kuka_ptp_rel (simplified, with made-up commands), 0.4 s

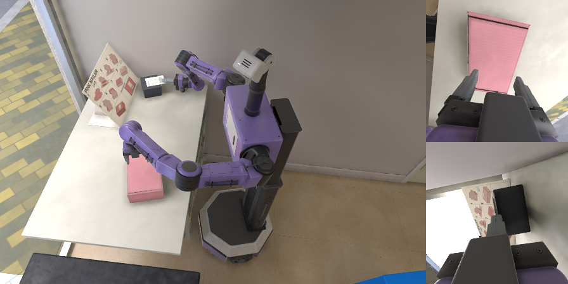R joints 99 40 -36 96 -69 123 74, 399 -647 77, 96 -27 -4, -4 1 -100, 0. L joints 102 9 76 69 75 100 -64, 560 1 183, 0 0 -100, 100 1 0, 81. Torso joints 831. Base. Camera 409 857 1394, -14 -60 -79, -98 17 5

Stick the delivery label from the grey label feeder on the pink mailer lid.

R: PTP_REL {A1 2.70, A2 -1.28, A3 -2.93, A4 2.79, A5 -1.06, A6 1.41, A7 0.06}
R: GRIP(0.0)
L: PTP_REL {A1 0.10, A2 0.29, A3 0.06, A4 0.52, A5 -0.04, A6 -0.06, A7 0.25}
